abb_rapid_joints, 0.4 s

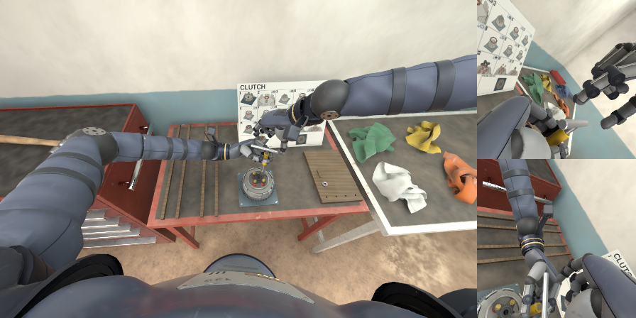R joints 119 37 -125 119 81 -32 34, 472 -57 1075, 0 -1 -100, 60 80 -1, 47, tips 15 4 123, 15 89 124, 6 44 74, -10 41 66, -22 39 60. L joints 69 28 -112 79 30 43 126, 467 -64 1002, -58 -81 0, -81 58 0, 5, tips 15 -38 125, 21 -57 125, 4 -57 126, -9 -31 82, -21 -39 59. Torso joints 775. Base. Camera 122 7 1476, 58 5 -82, 8 -100 0
T_ROB_R: MoveAbsJ [118.9,37.3,-125.2,119.1,81.4,-32.2,34.0], vmax, fine, tool0;
T_ROB_R: g_MoveTo 47.2;
T_ROB_R: Set_thumb [15.1,4.2,122.9];
T_ROB_R: Set_index [14.9,89.2,124.0];
T_ROB_R: Set_middle [6.1,43.6,74.2];
T_ROB_R: Set_ring [-9.8,40.6,66.5];
T_ROB_R: Set_little [-21.5,38.8,59.9];
T_ROB_L: MoveAbsJ [69.4,28.2,-111.8,79.4,29.6,43.3,126.4], vmax, fine, tool0;
T_ROB_L: g_MoveTo 4.7;
T_ROB_L: Set_thumb [15.3,-37.5,124.6];
T_ROB_L: Set_index [20.7,-57.4,125.3];
T_ROB_L: Set_middle [3.9,-57.1,125.5];
T_ROB_L: Set_ring [-8.6,-30.8,82.1];
T_ROB_L: Set_little [-20.8,-39.5,59.0];
Set_torso [774.6];
Set_base [0.0,0.0,0.0];

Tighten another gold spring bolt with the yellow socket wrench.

T_ROB_R: MoveAbsJ [100.4,41.8,-103.9,108.0,109.5,-46.4,-23.9], vmax, fine, tool0;
T_ROB_R: g_MoveTo 47.1;
T_ROB_R: Set_thumb [14.4,4.1,122.9];
T_ROB_R: Set_index [15.0,89.1,124.0];
T_ROB_R: Set_middle [6.1,43.4,74.5];
T_ROB_R: Set_ring [-9.8,40.7,66.6];
T_ROB_R: Set_little [-21.4,38.9,59.8];
T_ROB_L: MoveAbsJ [69.4,28.3,-111.8,79.5,29.6,43.4,126.5], vmax, fine, tool0;
T_ROB_L: g_MoveTo 4.4;
T_ROB_L: Set_thumb [15.3,-38.1,124.2];
T_ROB_L: Set_index [20.4,-57.7,125.9];
T_ROB_L: Set_middle [3.8,-57.5,125.4];
T_ROB_L: Set_ring [-8.6,-30.9,82.1];
T_ROB_L: Set_little [-21.5,-39.4,58.3];
Set_base [0.2,0.0,0.0];
